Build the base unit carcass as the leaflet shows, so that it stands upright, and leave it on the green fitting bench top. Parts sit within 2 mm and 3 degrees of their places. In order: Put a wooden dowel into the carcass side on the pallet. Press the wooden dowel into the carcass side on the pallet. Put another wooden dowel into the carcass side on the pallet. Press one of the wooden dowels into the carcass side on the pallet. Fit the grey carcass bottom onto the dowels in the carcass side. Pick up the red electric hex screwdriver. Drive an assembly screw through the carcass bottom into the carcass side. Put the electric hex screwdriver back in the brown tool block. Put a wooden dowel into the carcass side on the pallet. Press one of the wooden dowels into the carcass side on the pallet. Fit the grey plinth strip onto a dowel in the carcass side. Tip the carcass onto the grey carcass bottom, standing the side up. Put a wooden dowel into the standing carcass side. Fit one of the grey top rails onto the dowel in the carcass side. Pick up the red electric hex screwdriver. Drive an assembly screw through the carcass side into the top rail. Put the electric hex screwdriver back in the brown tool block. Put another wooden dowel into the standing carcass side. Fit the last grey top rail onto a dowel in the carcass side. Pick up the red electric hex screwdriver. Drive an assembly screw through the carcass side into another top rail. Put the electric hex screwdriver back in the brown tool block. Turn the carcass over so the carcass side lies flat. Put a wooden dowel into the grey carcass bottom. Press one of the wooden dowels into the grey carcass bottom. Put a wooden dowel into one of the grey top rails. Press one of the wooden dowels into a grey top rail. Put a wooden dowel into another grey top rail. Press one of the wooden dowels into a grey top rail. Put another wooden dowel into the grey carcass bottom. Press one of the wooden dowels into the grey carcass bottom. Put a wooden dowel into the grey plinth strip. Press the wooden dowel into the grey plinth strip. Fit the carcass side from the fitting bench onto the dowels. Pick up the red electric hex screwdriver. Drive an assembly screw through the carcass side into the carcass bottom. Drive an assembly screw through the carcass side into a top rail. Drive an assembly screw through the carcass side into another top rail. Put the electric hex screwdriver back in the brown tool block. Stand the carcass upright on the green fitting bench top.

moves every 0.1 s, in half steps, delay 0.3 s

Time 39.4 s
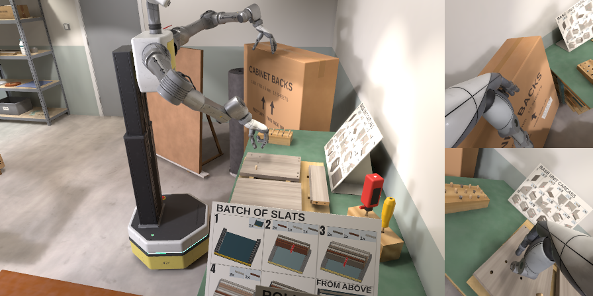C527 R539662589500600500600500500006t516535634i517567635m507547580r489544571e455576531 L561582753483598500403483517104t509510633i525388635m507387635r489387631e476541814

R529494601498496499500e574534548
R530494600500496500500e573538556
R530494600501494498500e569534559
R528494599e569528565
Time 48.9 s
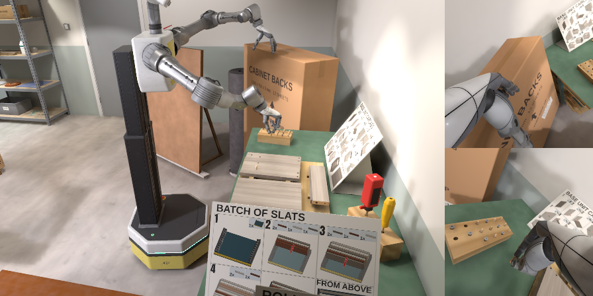C527 R557660620500600500599500514000t517541634i518561635m507547573r489544565e480585548 L561582753483598500403483517104t509510633i525388635m507387635r489387631e476541814

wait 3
B500500495
B500499482
B499497465
B499496451
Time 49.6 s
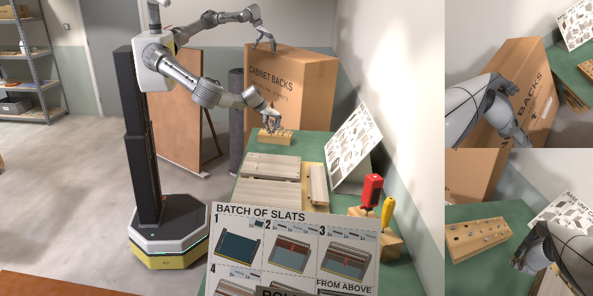C527 R557660620500600500599500514000t517541634i518561635m507547573r489544565e480585547 L561582752483599500403483517104t509510633i525388635m506387635r489387631e476541813

R497500492503500499500 B499496444
B499496446
B499497457
R498496506 B499498473
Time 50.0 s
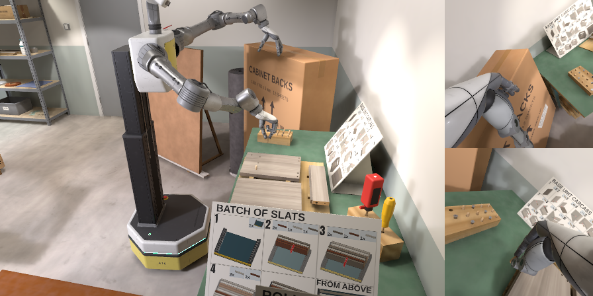C527 R547660597500600500600500500000t517541634i518561635m507547573r489544565e460585536 L569582728483598502406483530104t509510633i525388635m506387635r489387631e494541800

hold
hold
hold
hold
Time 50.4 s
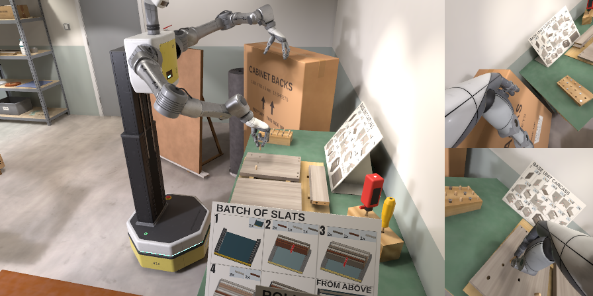C527 R538660583500600501600500491000t517541634i518561635m507547573r489544565e447585530 L572582711483598504409483538104t509510633i525388635m507387635r489387631e504541790

hold
hold
hold
hold
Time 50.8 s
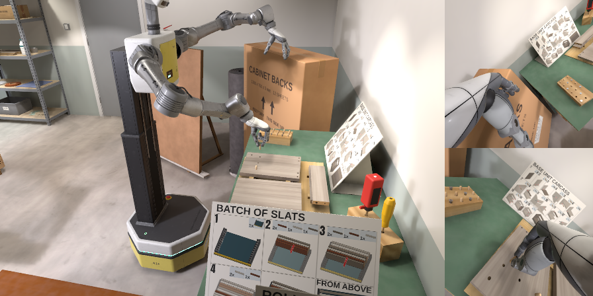C527 R539660584500600500600500491000t517541634i518561635m507547573r489544565e447585530 L573582712483598504409483538104t509510633i525388635m507387635r489387631e503541790

hold
hold
R499520502
R499542502
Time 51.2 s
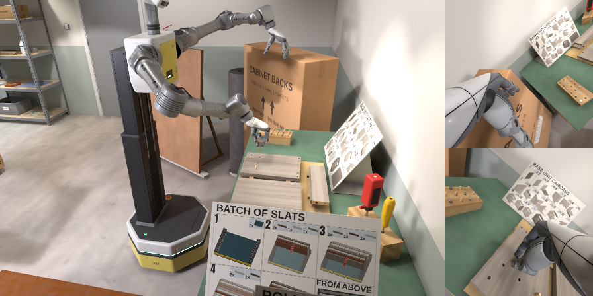C527 R539660584500600500600500491000t517541634i518561635m507547573r489544565e447585530 L572582712483599504409483538104t509510633i525388635m507387635r489387631e503541790

R497540501500498500500
R497528501
R497514501
hold
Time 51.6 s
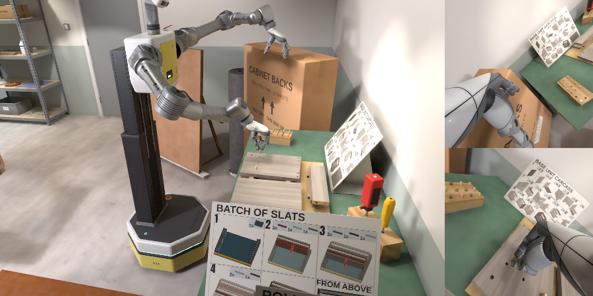C527 R539667584500600500600500492000t517541634i518561635m507547573r489544565e447590531 L573582712483599504409483538104t509510633i525388635m507387635r489387631e503541790

hold
hold
hold
hold
R499498497
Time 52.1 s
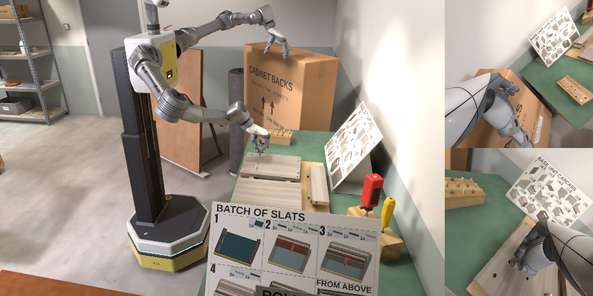C527 R539669584500600500600500492000t517541634i518561635m507547573r489544565e447591532 L573582712483599504409483538104t509510633i525388635m507387635r489387631e503541791

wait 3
R497500501
R497500503
R497500503
R497502501
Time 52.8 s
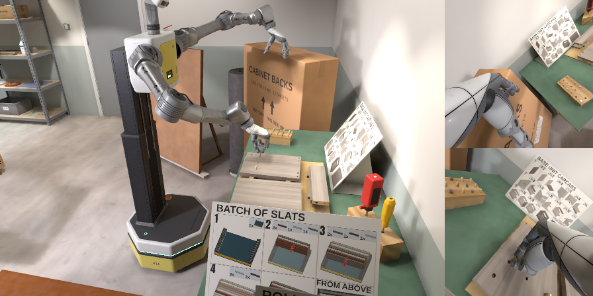C527 R539669584500600500600500492000t517541634i518561635m507547573r489544565e447591532 L573582712483599504409483538104t509510633i525388635m507387635r489387631e503541790

hold
R497502501
R497502501
R498502499
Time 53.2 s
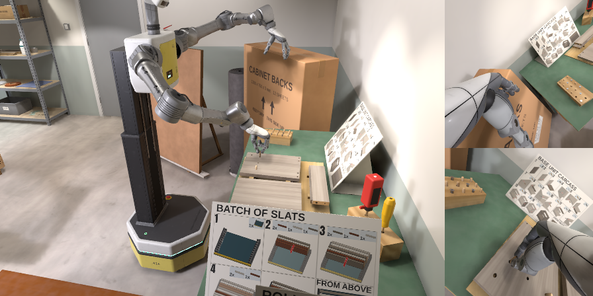C527 R539669584500600500600500492000t517541634i518561635m507547573r489544565e447592532 L573582712483599504409483538104t509510633i525388635m506387635r489387631e503541790

R498502499
R497502501
R497502501
R498502499
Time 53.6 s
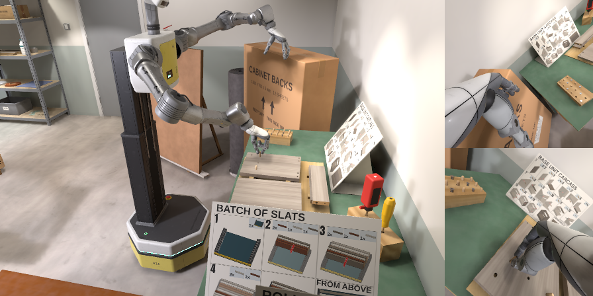C527 R539670584500600500600500492000t517541634i518561635m507547573r489544565e447592532 L573582712483599504409483538104t509510633i525388635m507387635r489387631e503541790

hold
hold
Rt500504499i500496499
Rt500501500i500499500
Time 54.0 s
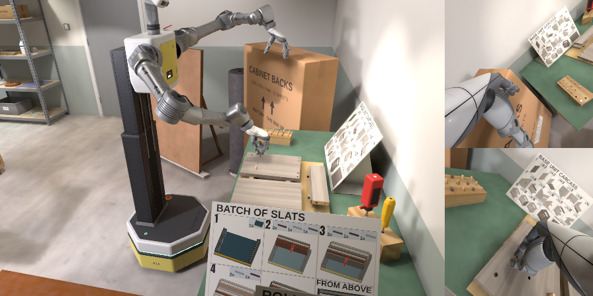C527 R539671584500600500600500492000t517541634i518561635m507547573r489544565e447593532 L573582712483599504409483538104t509510633i525388635m507387635r489387631e503541790

Rt500499500i500501500
hold
Rt500499500i500501500
Rt500499500i500501500
Rt500497500i500503500
Rt499496500i499504500
Rm500500501r500500501
Rm500499503r500499504
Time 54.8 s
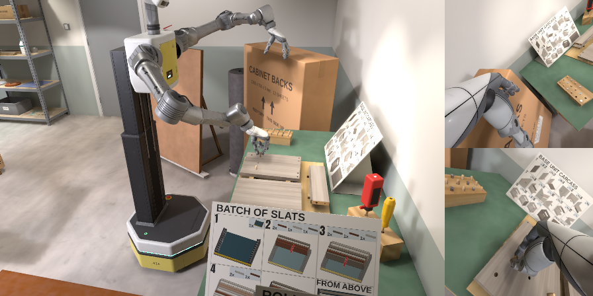C527 R539671584500600500600500492000t517539634i517563636m507547573r489544565e447593532 L573582712483598504409483538104t509510633i525388635m506387635r489387631e503541790

Rt500499500m500499504r500499505
Rt500499500m500499504r500499504
Rr500500503
R497492501m500500502
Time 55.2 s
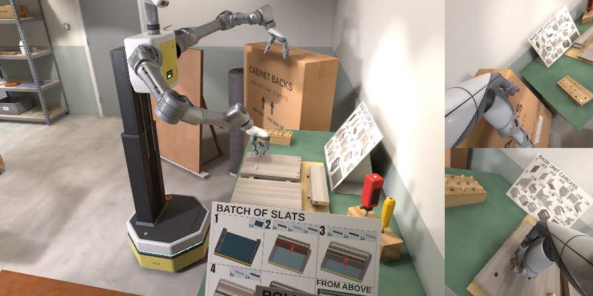C527 R539671584500600500600500492005t516535634i517566636m507546576r489543568e447593532 L573582712483599504409483538104t509510633i525388635m507387635r489387631e503541790

R497484501m499501502
R498476499
R496474500
R484482502
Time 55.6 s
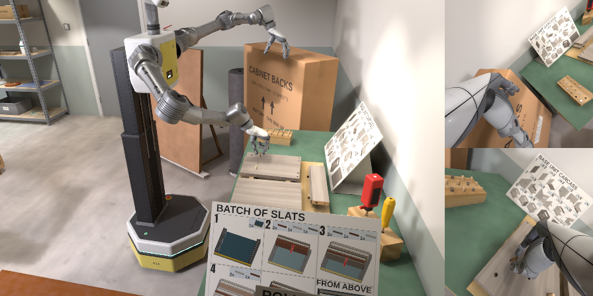C527 R539670584500600500600500492006t516535634i517567636m507546579r489543571e447592532 L573582712483598504409483538104t509510633i525388635m507387635r489387631e503541790

R475494503m500500501e495494496
R480502501
R492506499
R496510500
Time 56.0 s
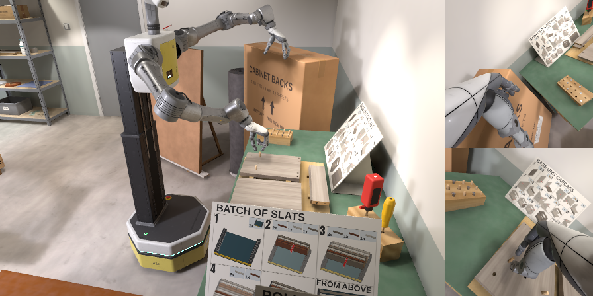C527 R536666585500600500600500492006t516535634i517567636m506547580r489543571e445590530 L573582712483598504409483538104t509510633i525388635m507387635r489387631e503541790

R497512501
R498516499
R497524501
R496530500
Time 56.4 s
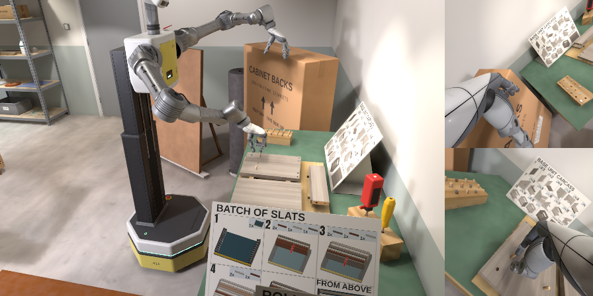C527 R535668585500600500600500492006t516535634i517567636m506547580r489543571e445591531 L573582712483599504409483538104t509510633i525388635m507387635r489387631e503541790

R496534500
R494532500i500502500
Ri499504501
R491528501
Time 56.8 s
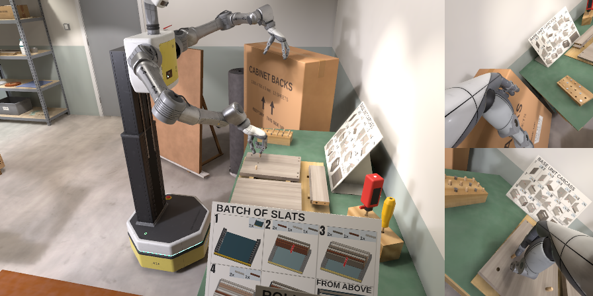C527 R536670584502600500600498492005t516535634i517564635m506547580r489543571e445593531 L572582712483599504409483538104t509510633i525388635m506387635r489387631e504541790

Ri499505502
hold
Ri499507503
R491522501
R491502501i499508503
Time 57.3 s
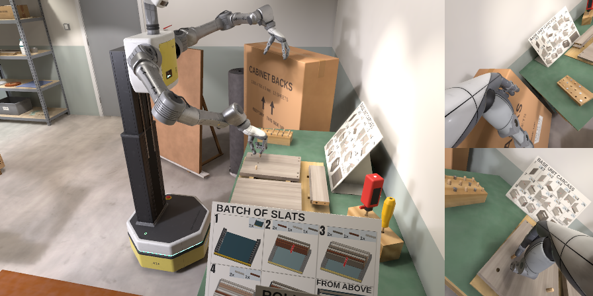C527 R536670584503600500600497492005t516535634i517564634m506547581r489543571e445594531 L572582712483599504409483538104t509510633i525388635m507387635r489387631e504541790

R493480502
R497464501i499506502e510468495
R497458501i500499500
R496472500i500496499
Ri500496498
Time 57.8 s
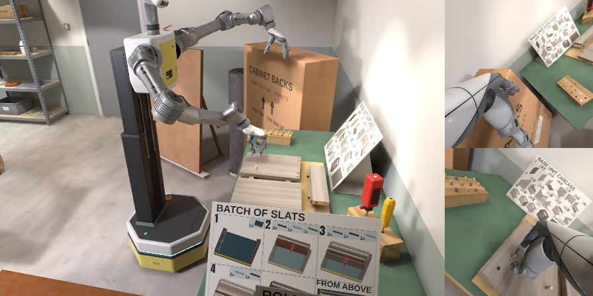C527 R536668585500600500600500492008t516535634i516570637m506547581r489543571e445590530 L573582712483598504409483538104t509510633i525388635m507387635r489387631e504541790

hold
hold
hold
hold
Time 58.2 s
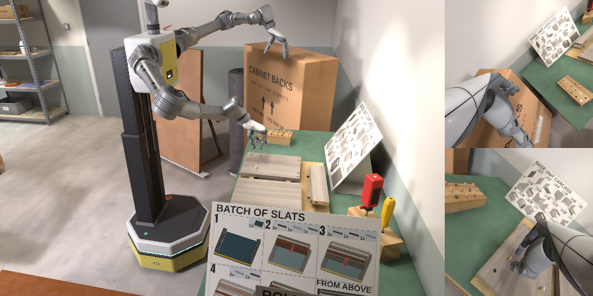C527 R535663585500600500600500492006t516535634i517567636m506547581r489543571e445587530 L572582712483599504409483538104t509510633i525388635m507387635r489387631e503541791

Rt500499500i500502501
Rt498490502i500514503m500501510r500499505
Rt496474502i502528502m499515536r499501526
Rt494462500i505535500m498539550r498529554
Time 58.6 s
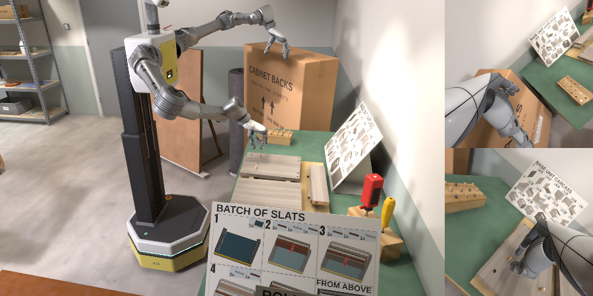C527 R536663584500600500600500492006t516534634i517567635m507547581r489543571e445587530 L573582712483598504409483538104t509510633i525388635m507387635r489387631e503541791

Rt495466497i505531497m498560541r498559553
Rt497479496i506519497m501544520r500560532
Rm502526503r501542507
Rm502512499r501520499
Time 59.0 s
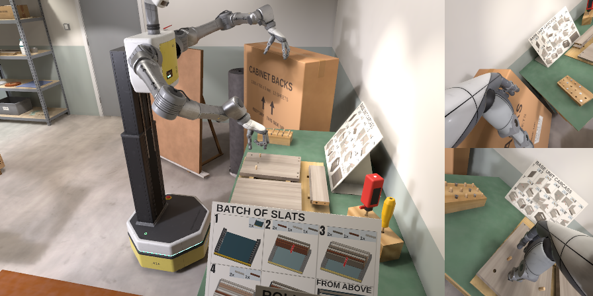C527 R535663584500600500600500492065t511503636i520599638m505571626r488554615e445587530 L573582712483599504409483538104t509510633i525388635m506387635r489387631e503541790

hold
R497496501t501504501i501497501m500495500r500496499
R497494501t501508500i500494500m500488500r500490499
R498492499t502511500i500491500m500488500r500489500
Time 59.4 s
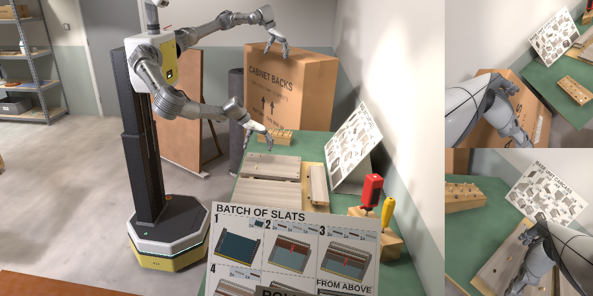C527 R535663584500600500600500492104t509490633i524612635m507610635r488611632e445587530 L572582712483599504409483538104t509510633i525388635m507387635r489387631e503541790

Rt502511500i500491499m500490500r500491500
Rt502510500i500491499m500490500r500491500
Rt502510500i500490500m500489500r500490500
Rt502511500i500489500m500489500r500489500
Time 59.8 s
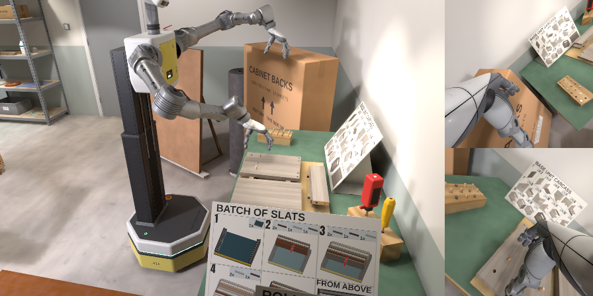C527 R536662584500600500600500492086t510500634i525603636m506599635r488601631e445587529 L573582712483599504409483538104t509510633i525388635m507387635r489387631e503541790

Rt502511500i500489500m500489500r500489500
Rt502511500i500489500m500495500r500490500 B502495497
Rt500503500i500495500m500495500r500495500 B506486492
Rt500502500i500495500m500498500r500497500 B510476487
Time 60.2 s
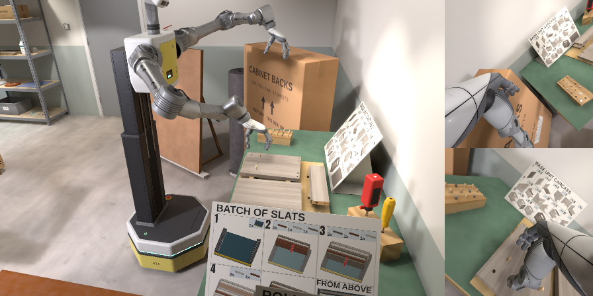C527 R535662584500600500600500492060t512513634i525590635m506586635r488589631e445587529 L573582712483599504409483538104t509510633i525388635m507387635r489387631e503541790

Rt500498500i501500500m500501500 B513466482
Rt501510499i500494500m500498500 B516457478
Rt500500501i500499500m500499500 B519450474
Rt500501500m500499500 B520445471
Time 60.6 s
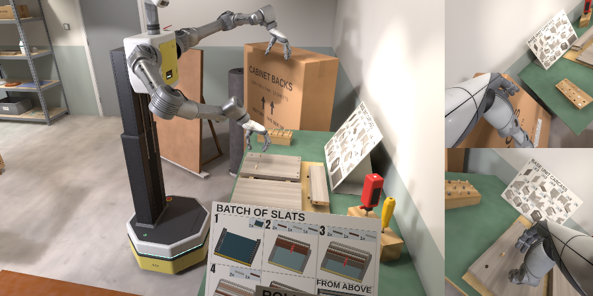C527 R534662573500600500599500489046t513519634i525582635m506580635r488581631e441587517 L575582700483599503410483541104t509510633i525388635m506387635r489387631e510541775

Rt500498500i500501500 B521441469
B523439468
Rt500501500i500499500 B523438467
B522440467
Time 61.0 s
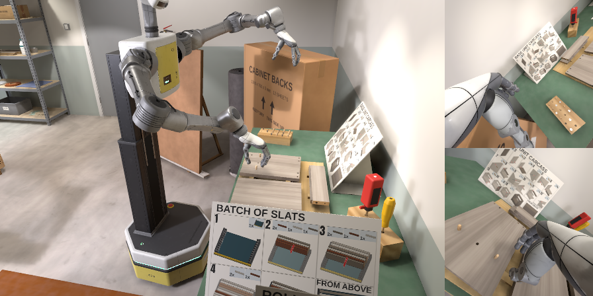C527 R528663537500600500598500481043t514521634i525580635m506580635r488581631e429587489 L579582660484598505414483548104t509510633i525388635m506387635r489387631e520541740

B521443469
B520447472
B518454475
B515461479
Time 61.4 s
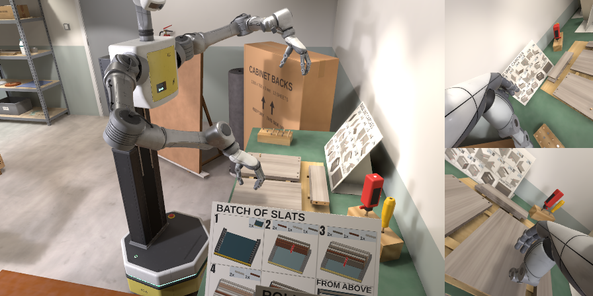C527 R516663496500600500596500471042t514522634i525580635m506580635r488581631e414587458 L579582612484598507419483557104t509510633i525388635m507387635r489387631e529541700

B511469484
B508480489
B504490494
R501496509
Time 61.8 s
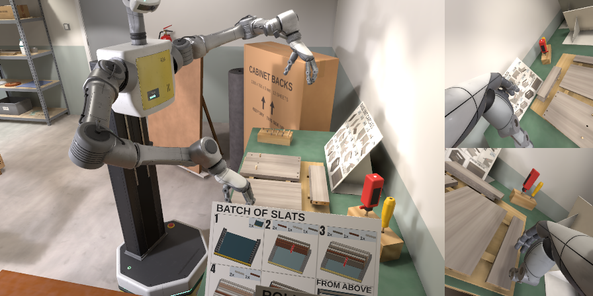C527 R505663467500600501594500465042t514522634i525580635m506580635r488581631e402587439 L576582579485598509424483562104t509510633i525388635m507387635r489387631e532541673

hold
hold
hold
hold
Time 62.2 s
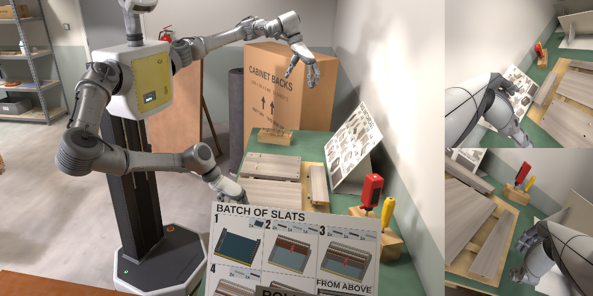C527 R502662462500600500593500463042t514522634i525580635m506580635r488581631e400587436 L575582573485598509425483563104t509510633i525388635m507387635r489387631e533541669

hold
hold
hold
hold
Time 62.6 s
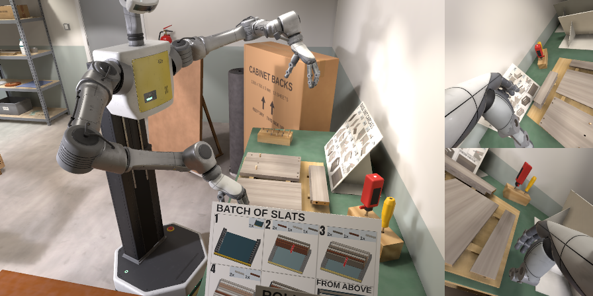C527 R503663462500600500593500463042t514522634i525580635m506580635r488581631e400587436 L576582573485598509425483564104t509510633i525388635m507387635r489387631e533541668

R497498503499500497500 L496502499
R491500518496498488500 L493518480500496500500
R484502537492498477500 L487538461500492500500
R477504553490498466500 L482556446502490501500
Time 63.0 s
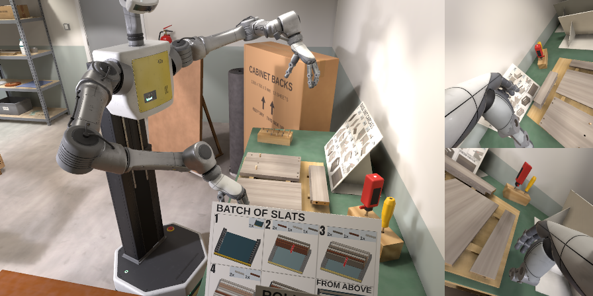C527 R503662462500600500593500463042t514522634i525580635m506580635r488581631e400587436 L576582573485599508425483563104t509510633i525388635m506387635r489387631e533541668

R475504565488496459500 L480568436502488501500
R473506569487494456500 L480574430500486500500
R473508571486494454500e447592544 L480576430501486498500
R472508573486496454500e448590551 L478576429501488498500
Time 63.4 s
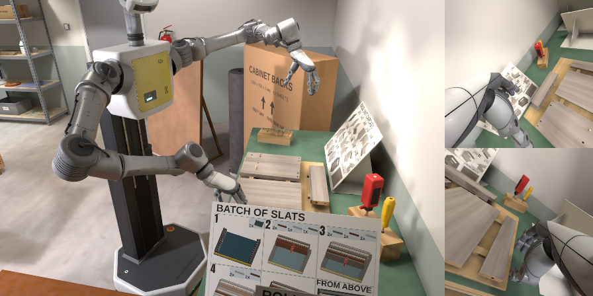C527 R500663471520598494592479465042t514522634i525579635m506580635r488581631e390600440 L573592564484598508421482558104t509510633i525388635m506387635r489387631e538547659

R472508573488496454500e452586557 L480576430500488500500
R473510571488496454500e459578557 L481574433500486500500
R473510571486494454500e469568557 L479574432501486498500
R474510572485494456500e482558553 L480574430501486498500
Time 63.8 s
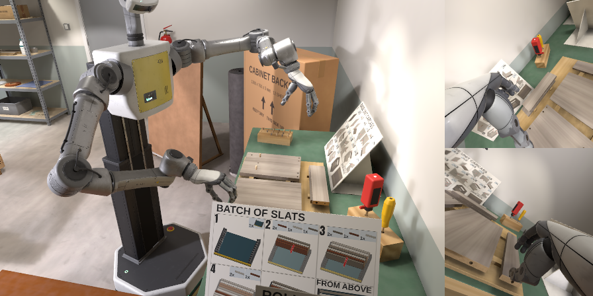C527 R496663486551585486580447472042t514522634i525579635m506580635r488581631e378619450 L569609547483598508415481550104t509510633i525388635m507387635r489387631e542556644

R475510570487494456500e496552550 L480576430500486500500
R477512570488494454500e508548546 L482576431500486500500
R477512570486494454500e521546547 L482574431501486498500
R482520568485494456500e532546549 L481574433501486498500
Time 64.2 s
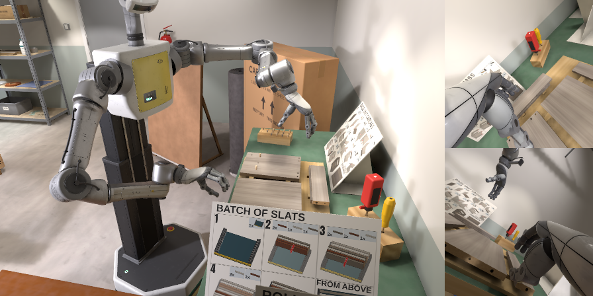C527 R491664501577561480558421482042t514522634i525579635m506580635r488581631e373633462 L565626532482598507411480540104t509510633i525388635m506387635r489387631e543567627

R491532563488494459500e544546553 L479576432500486500500
R510552540493496474500e550538549 L481574433500488500500
R528566515495498490500 L482574435499488497500
R527558502 L486578447499490497500
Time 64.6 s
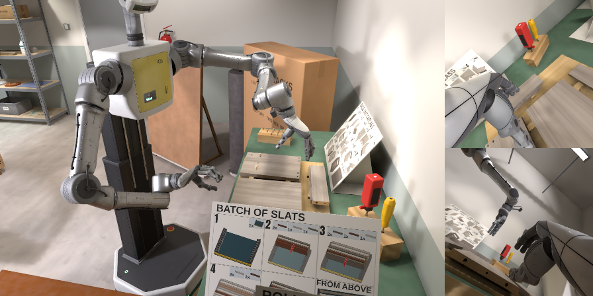C527 R487667515593529478529404493042t514522634i525579635m506580635r488581631e379643473 L561643516480598506407479530104t509510633i525388635m506387635r489387631e539578608

R518540498500500500500 L488578463499492497500e466546444
R508518501 L494560483
L499540497498498499500
R499498502 L500520504
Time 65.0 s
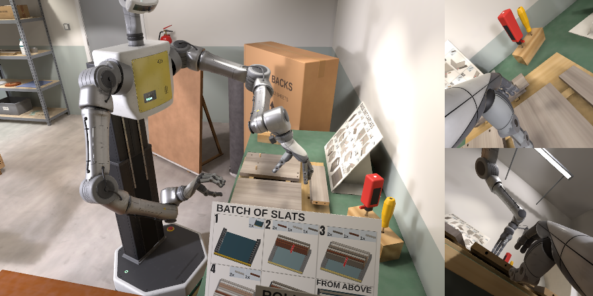C527 R492679518596520479520402495042t514522634i525579635m506580635r488581631e387648480 L558660503479598505405479523104t509510633i525388635m507387635r489387631e532588593

hold
R499498502
hold
hold
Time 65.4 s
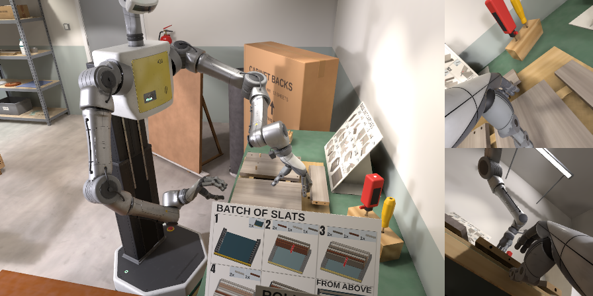C527 R493680518596520479520402495042t514522634i525579635m506580635r488581631e387648481 L557668501480598504405479521104t509510633i525388635m507387635r489387631e530592591

hold
L499498504
R500498504
hold
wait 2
